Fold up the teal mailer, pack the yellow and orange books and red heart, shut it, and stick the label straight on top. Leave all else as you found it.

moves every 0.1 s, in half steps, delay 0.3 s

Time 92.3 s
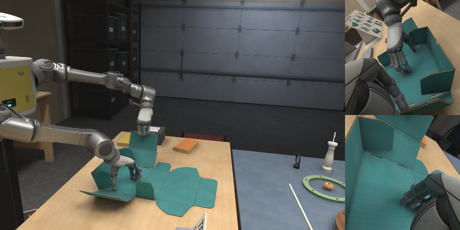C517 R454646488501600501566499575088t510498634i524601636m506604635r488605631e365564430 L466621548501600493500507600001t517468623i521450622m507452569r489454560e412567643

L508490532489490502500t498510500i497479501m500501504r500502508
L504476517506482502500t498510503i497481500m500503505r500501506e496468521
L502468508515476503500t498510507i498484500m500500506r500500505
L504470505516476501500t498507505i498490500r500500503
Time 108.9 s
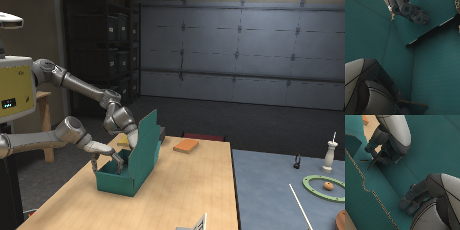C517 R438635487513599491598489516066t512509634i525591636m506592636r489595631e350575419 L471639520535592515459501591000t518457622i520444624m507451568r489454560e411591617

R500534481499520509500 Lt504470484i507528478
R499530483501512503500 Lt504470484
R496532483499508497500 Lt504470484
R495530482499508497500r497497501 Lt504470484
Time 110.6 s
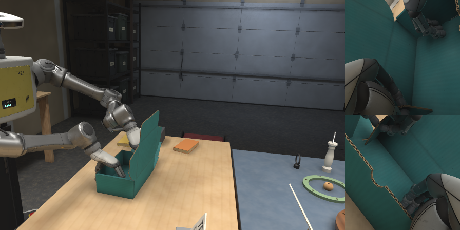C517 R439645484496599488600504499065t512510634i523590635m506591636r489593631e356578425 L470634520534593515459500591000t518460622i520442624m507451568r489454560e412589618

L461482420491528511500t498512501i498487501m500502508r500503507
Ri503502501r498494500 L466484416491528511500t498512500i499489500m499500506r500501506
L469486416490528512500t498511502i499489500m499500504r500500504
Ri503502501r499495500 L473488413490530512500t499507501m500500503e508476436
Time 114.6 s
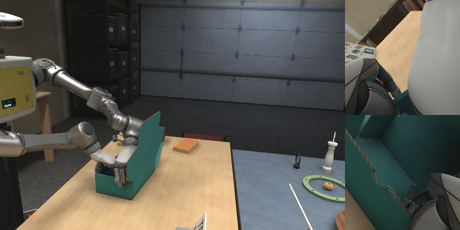C517 R439645484495599489600504498061t512512634i525591635m506587635r489583631e356577425 L458636465511598482521516596006t517466622i519436622m507453577r489456569e409579568

Rt500498500i501499500m500502500r500502500 L496542499t501492499m500501502
Ri501498501
Ri501497501 Lt501491499
Lt501491499
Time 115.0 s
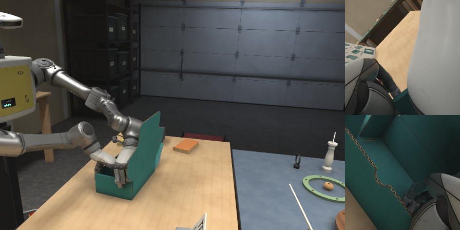C517 R438645484495599488600505497064t512512634i524593635m506591635r489592631e356578425 L458637465511598481522516596008t517468622i519436622m507452574r489456568e408579566

Lt501491499
Ri501497501 L496542499t501491499
Ri501496501 L496548499t501491499
L494550501t501491499
Lt501490499
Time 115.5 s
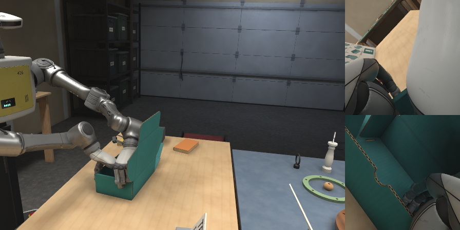C517 R438645484495599488600505497066t512510634i525593635m506592635r489592632e356578425 L458637465512598482522516596009t517469622i519437622m507451573r489456568e408579565

Lt501490499
Lt501490499
Ri500495500 Lt501490499
Lt501490499
R504504498500500500500 L504504498500500500500t501490499
Lt501490499
L501508498t501491498
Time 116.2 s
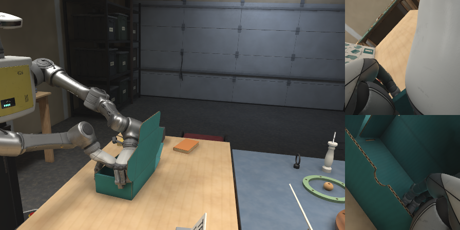C517 R438645484495599488600504497066t512510634i525593636m506592635r489592632e356578425 L458637465512598482522515596010t516470622i519437622m507450571r489456568e408579564

R493502503 Lt501492498
Lt501492498
Ri501498500 Lt501492498
R496508502499498504500 L492524502499500504500t501492498
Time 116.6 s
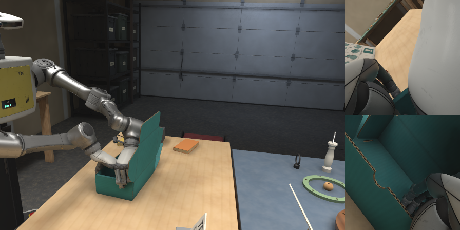C517 R439645483496599489600503497064t512510634i524590635m506592635r489592632e356578425 L459636464512598482522515596007t517468623i519437622m507452574r489456568e408579566

R492516505499498509500 L488544504t501492498
R492518505499498509500 L487554506501498506500t501492498
Ri502496501 L487560506t501492499
L490560505
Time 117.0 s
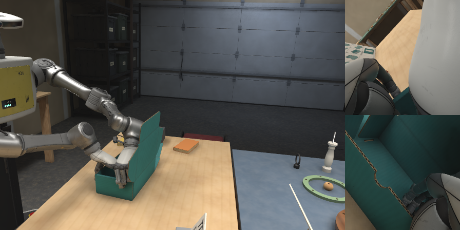C517 R439645483496599488600504497065t512510634i524591635m506592635r489592632e356578425 L459636464512598482522516596007t517468622i519436622m507452574r489456568e408579565

Ri503494501
hold
Ri503493500
hold
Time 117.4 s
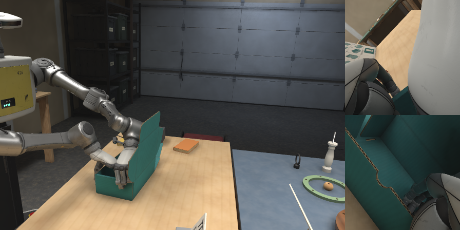C517 R438645484494599488600505497066t512510634i523594635m506592635r489592632e357577425 L459637464511598481521516596010t516469622i519436622m507450570r489456568e407579563

Ri504493500 L490552505t501492499i500499500
Ri504493501 L490542505t500497500i499495501m500502506r500500501
Ri504493501 L490534505t500501500i499492501r500500503
Ri503493501 L490524505t500502500i499492501m500504509
L490516505t500502500m500505510
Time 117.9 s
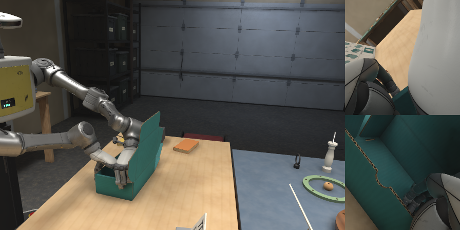C517 R438645483495599488600505497066t512510634i524593635m506592635r489592632e356578425 L459637464511598482521515597010t516469622i519436622m507450570r489456568e407578563

Ri503494501 L491508506m500504511
L494502506
L495496504m499500507
Rr499501500 L494496501m499499507
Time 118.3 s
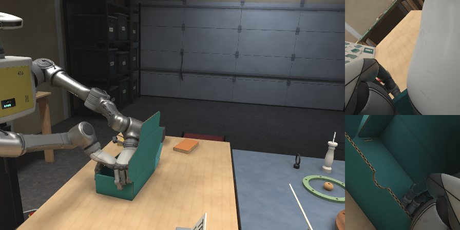C517 R439645483495599488600504497065t512510634i525591635m506592635r489592631e356578425 L458637464510598482521516597015t516471623i518428624m507453573r489456571e408579565

L496498502m499498506
L498500503m500498505
Ri503495500 Lm500498504
Lt500499500i500501500m500498501
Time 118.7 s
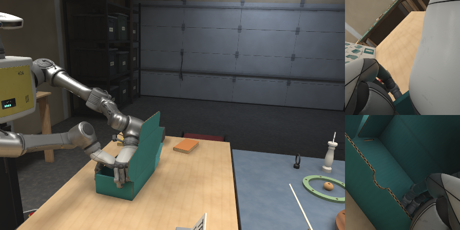C517 R439645483495599488600504497065t512510634i525591636m506592635r489592631e356578425 L458635465510598482521516597014t516471622i518427624m506455581r489456571e409579567

Rr499500500 L499504502t501495500i500504500m500499498
L499506502i500505500m500499497
L499506502t501495500i500505500
L499508502t500499500i500505500
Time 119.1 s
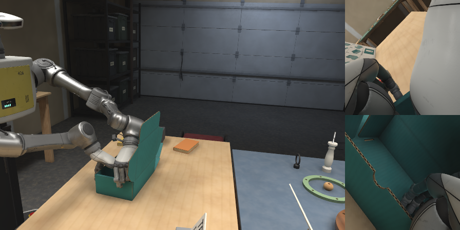C517 R439645483495599488600505497065t512510634i525592635m506592635r489592631e356577425 L458635465510598482521516597015t516471622i518427624m506454583r489456571e409579567

L500508500i501505500
L500508500499498502500i501506500
Rr501500500 L500510500i501506500
Ri502494501 L500512500i500506500
